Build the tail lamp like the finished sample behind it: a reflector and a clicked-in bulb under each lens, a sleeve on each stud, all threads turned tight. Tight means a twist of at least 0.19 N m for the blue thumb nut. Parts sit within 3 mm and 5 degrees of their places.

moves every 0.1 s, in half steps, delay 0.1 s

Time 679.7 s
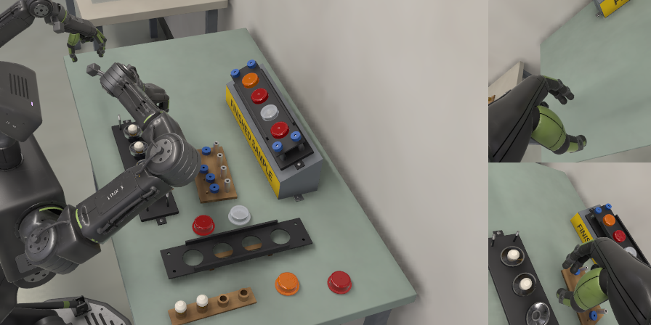C544 R455769569501600503558497581033t515523624i524570625m506571625r490540566l479539559e478724479 L396780652500600500412501452062t515492624i524415625m507415625r490460566l479461560e313771620

R591474439504518499500e531524430
R599476429504522499500e530530421
R603480418504524499500e528536414
R603486403504526501500e522540406
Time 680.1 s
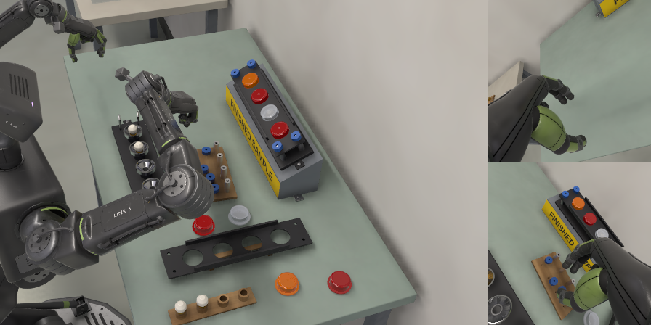C544 R473765557502600506569494573033t515523624i524570625m506571625r490540566l479539559e483729467 L396780651500600500412500452062t515492624i524415625m507415625r490460566l479461560e313771620

R602492392504528501500e515544402
R599498383502530501500e507546401
R591502374500532500500e499550401
R583510367497532501500e489550404
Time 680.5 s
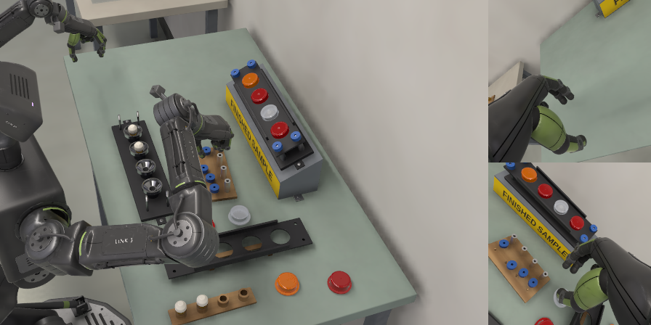C544 R497764529502600509584493553033t515523624i524570625m506571625r490540566l479539559e486741439 L396780651500600500412500452062t515492624i524415625m507415625r490460566l479461560e313771620

R571514365496532501500e480548405
R559518366496532501500e472544411
R547520370495530503500e468544418
R536520377495528503500
